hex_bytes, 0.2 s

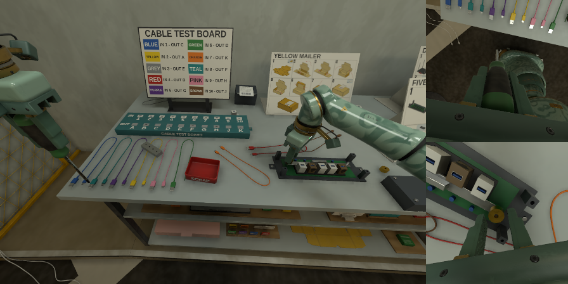R 275 419 380, 1 100 0, -75 1 -66, 31. L -307 203 225, 0 100 0, 100 0 -7, 29. Base. Camera 474, 0 68 74, 100 0 0

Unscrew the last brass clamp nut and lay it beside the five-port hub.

7FC7FC7F680080CD70B8A800800800800800800D3D800800800
